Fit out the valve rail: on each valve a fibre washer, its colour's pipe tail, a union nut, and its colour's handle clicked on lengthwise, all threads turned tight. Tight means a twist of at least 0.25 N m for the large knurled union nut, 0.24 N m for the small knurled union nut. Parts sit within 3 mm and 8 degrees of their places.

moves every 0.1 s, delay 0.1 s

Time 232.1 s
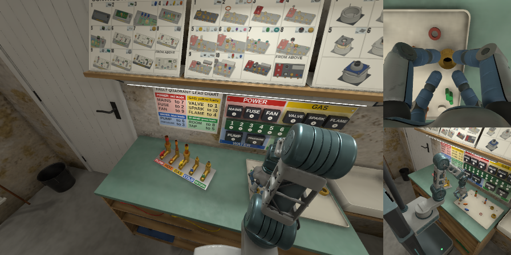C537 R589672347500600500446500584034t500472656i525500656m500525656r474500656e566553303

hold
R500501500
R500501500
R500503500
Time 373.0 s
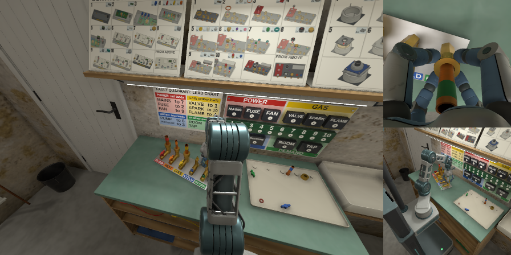C537 R526661378500600500546500411036t500473657i527500657m500527657r473500657e524560316

Rt500511495i483499492m500482492r517499492
R500499500500500500500t500509496i487499494m500486494r514499494
Rt500510496i485499494m500485493r515499494
Rt500509496i486499494r514499494
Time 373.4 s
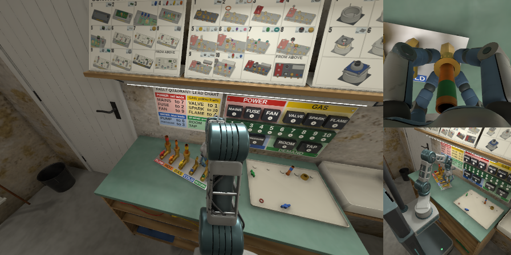C537 R526661378500600500542500409036t500472657i528500657m500527657r473500657e523560316

Rt500507498i490499496m500489496r510500496
R500499500500504500500t500502499i496500499m500496499r504500499
R500499500500507500500t500499500i501500500m500501500r499500500
R500499500500502500500t500497500i503500500m500503500r497500500
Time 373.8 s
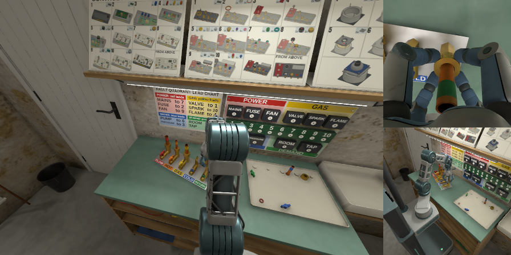C537 R526661378500600500539500408038t500471657i528500657m500528657r472500657e523560316

R500499500500491500500t500496500i504500500m500504500r496500500
R500500500500472500500
R500500499500456500500m500503500r497500500
R500500499500448500500t500499500i502500500m500503500r498500500
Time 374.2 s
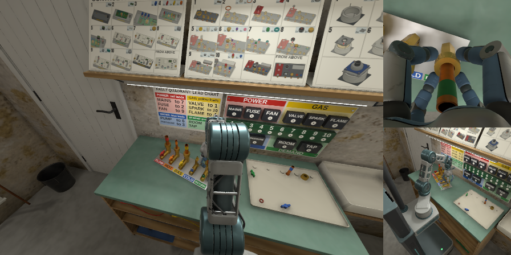C537 R526661378500600500561500421045t500467657i532500657m500532657r468500657e524559316

R500500500500446500500t500499500r498500500e502499500
R501500500500445500500t500499500
R500500500500445500500i501500500
R501500500500446500500r499500500
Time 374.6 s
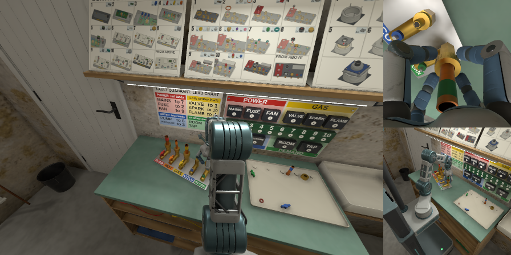C537 R526661378500600500599500488049t500466657i534500657m500534657r466500657e525559316

R500500500500446501500t500499500
R500500500499446500500
R501500500500446500500
R500500500500446500500
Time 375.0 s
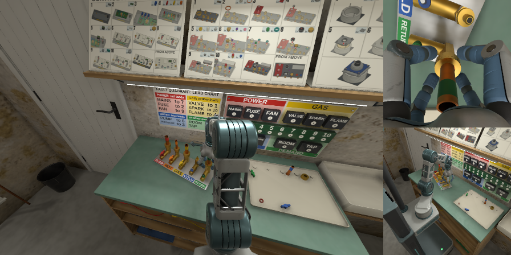C537 R526661378500600500578500562050t500465657i534500657m500534657r466500657e527558316

R500500500500445500500
R500500500500445500500
R500500500500446500500
R500500500499446500500e503499501
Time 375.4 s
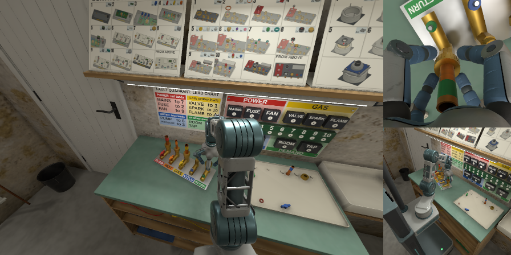C537 R526661378500600501519499598050t500465657i534500657m500534657r466500657e530557317

R500500500499446500500
R500500500500446500500
R501500500500446500500
R500499500500446500500
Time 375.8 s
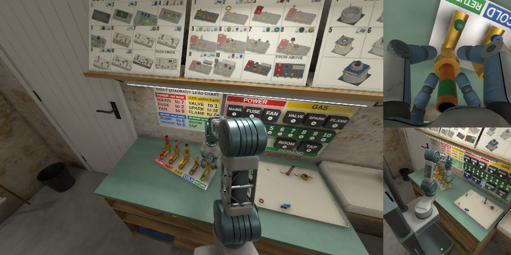C537 R526661378500600500436500577050t500465657i534500657m500534657r466500657e532557317

R499499500500446500500
R500500499500446500500
R501500500500445500500
R500500500500445500500
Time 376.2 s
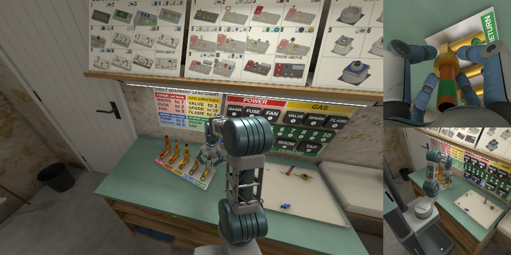C537 R526661378500600500400500507050t500465657i534500657m500534657r466500657e536557318

R500500500500446500500
R500500500500446500500
R500500500500446500500
R500500500500446500500
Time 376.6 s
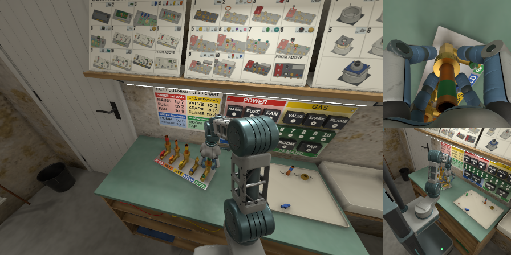C537 R526661378500600500419500441050t500465657i534500657m500534657r466500657e539557319

R500500500500449500500t500504500i496500500m500495500r505500500
R500500500500464500500
R500500500500482501500t500504500i496500500m500495500
R500499500500497501500t500504500i496500500m500495500r505500500
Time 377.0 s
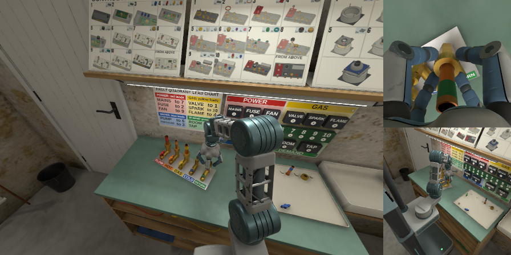C537 R526661378500600500478500403043t500469657i531500657m500530657r469500657e542557319

R500499500500508500500t500504500i496500500
R500500500500527500500t500502499i496500498m500496498r504500498e492499498
R500500500500545500500t500507497i488500495m500487494r512500495
R500500499500554500500t500512494i480500491m500479490r520500490
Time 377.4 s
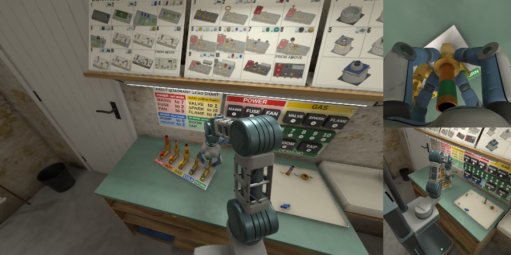C537 R526661378500600500455500411039t500471657i529500657m500528658r471500657e541557319

R501500500500555500500t500514494i479500490m500478490r522500490
R501499500500554500500
R500499500500554499500t500512495i480500491
R500499500500555500500
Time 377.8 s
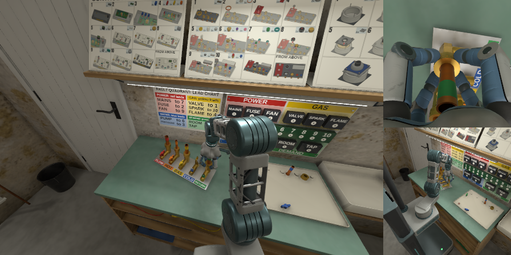C537 R526661378500600500405500470036t500472656i528500656m500527657r473500657e538557318

R501499499500555500500
R501499499500554500500
R501499499499554500500
R500499499499555500500
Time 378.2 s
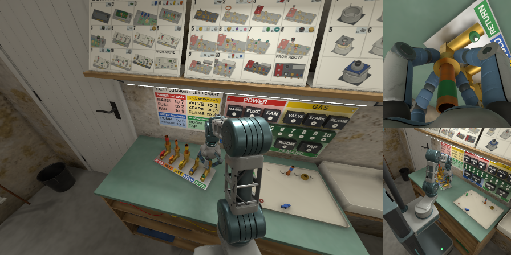C537 R526661378500600501408500538036t500472656i528500656m500527657r473500657e535557317

R500499499500555500500
R500499499500554500500
R500499499500554500500
R500499499499554500500
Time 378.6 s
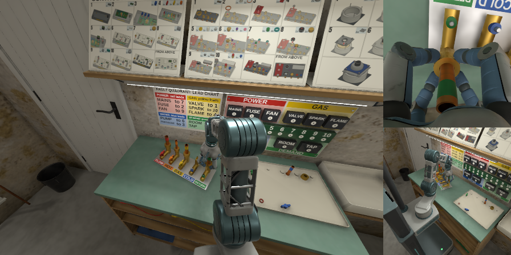C537 R526662378500600500472500596036t500472656i528500657m500527657r473500657e532557317

R500499499500555500500
R500499499500555500500
R500499499500554500500
R500499499500554500500
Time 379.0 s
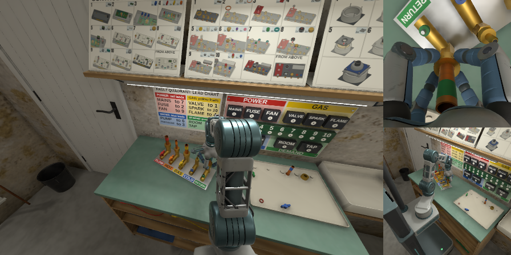C537 R526662378500600500550500587036t500472656i528500657m500527657r473500657e529557317

R500499499500554500500
R499499499500554500500
R499499499500554500500
R499499499500555500500
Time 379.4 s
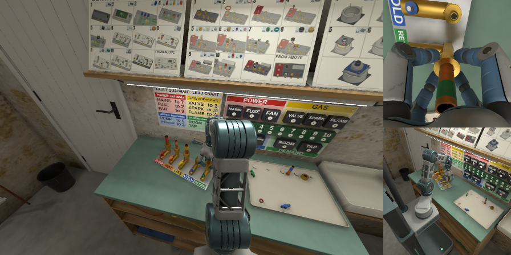C537 R526662378500600500597500525036t500472656i528500657m500527657r473500657e527558316

R499499499500555500500
R499499500500554500500
R499499500500554500500
R500499500501554500500
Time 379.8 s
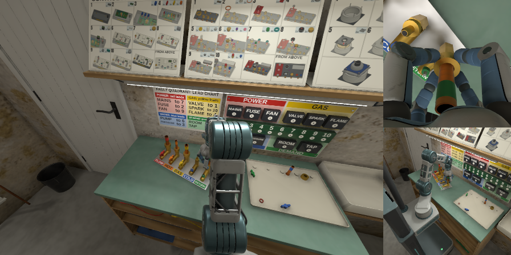C537 R526662378500600500590500457036t500472656i528500657m500527657r473500657e525559316

R500499500501551500500
R500499500500533500500
R500499500500513500500
hold
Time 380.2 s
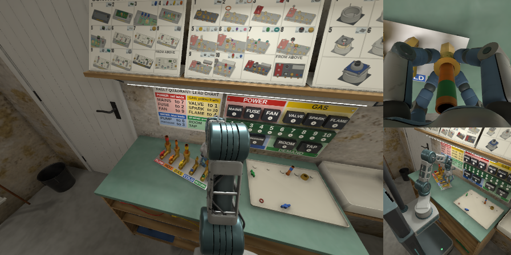C537 R526662378500600500544500410035t500472656i528500657m500526657r474500657e524559316

hold
R500499500500505500500t500509496i485500493m500485493r515500493
R500499500500508500500t500503499i495500498m500495498r505500498
R500499500500503500500t500499500i501500500m500501500r499500500
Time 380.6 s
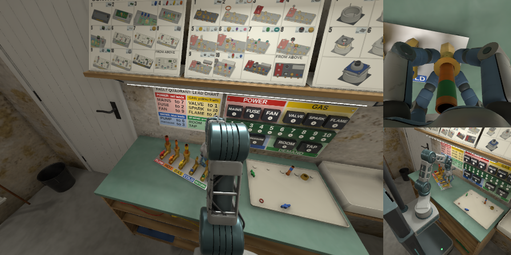C537 R526662378500600500540500408035t500472656i528500657m500526657r473500657e523559316

R500499500500493500500t500497500i503500500m500503500r497500500e497502499
R500500500500475500500t500496500i503500500m500503500r497500500
R500500500500458500500r498500500
R501500500500449500500t500499500
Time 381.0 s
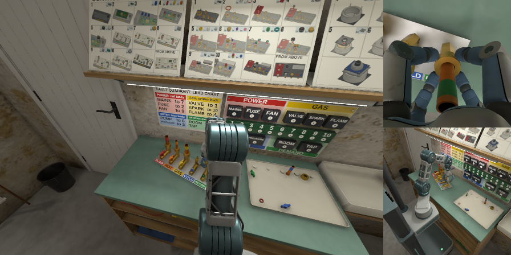C537 R526661378500600500560500420042t500468656i531500657m500530657r470500657e523560316

R500500500500447500500t500501500i501500500
R500500500500447500500t500500501i502500500m500503500r497500500
R500500500500447500500t500499501m500504500
R500500500500447500500r497500500
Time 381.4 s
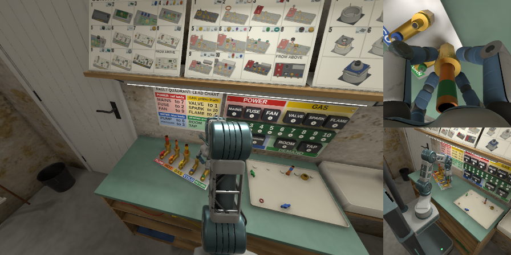C537 R526661378500600500599500485045t500468657i533500657m500532657r468500657e525559316

R500500500500447500500t500498500i501500500
R500500500499448500500
R500500500499448500500t500499500
R500500500500447500500
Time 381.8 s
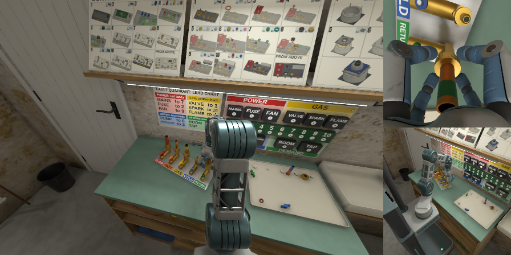C537 R526661378500600500581500558049t500466657i534500657m500534657r466500657e527558316

R500500500500447501500r499500500
R501500500500447500500
R501500500500450500500t500504500i496500500m500496500r504500500
R500500500500465500500
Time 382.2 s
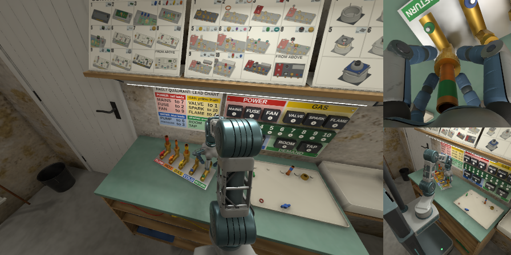C537 R526661378500600500526500596050t500466657i534500657m500534657r466500657e530557317

R500500500500483500500t500504500
R500500500500497500500t500504500i496500500m500496500r504500500
R500500499499508500500t500504500m500496500r504500500
R500500500499524500500t500502499i497500499m500497499r503500499
